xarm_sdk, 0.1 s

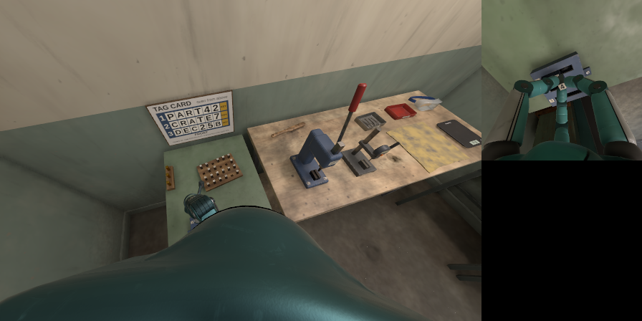R 273 206 106, 2 -3 -100, -49 -87 1, 11, tips 0 -14 152, 11 7 152, -12 7 152. Base. Camera 99 8 858, 53 7 -84, 12 -99 0
arm.set_servo_cartesian([272.6, 205.8, 105.5, 179.2, -1.5, -29.4])
arm.set_gripper_position(61)
arm.move_thumb(0.0, -14.1, 152.1)
arm.move_index(11.4, 6.6, 151.6)
arm.move_middle(-11.8, 6.8, 151.9)
base.move(0.0, 0.0, 0.0)

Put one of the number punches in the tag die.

arm.set_servo_cartesian([269.0, 202.3, 96.5, 179.2, -1.6, -31.9])
arm.set_gripper_position(0)
arm.move_thumb(0.0, -9.0, 149.7)
arm.move_index(6.3, 3.5, 148.7)
arm.move_middle(-5.5, 2.6, 148.1)
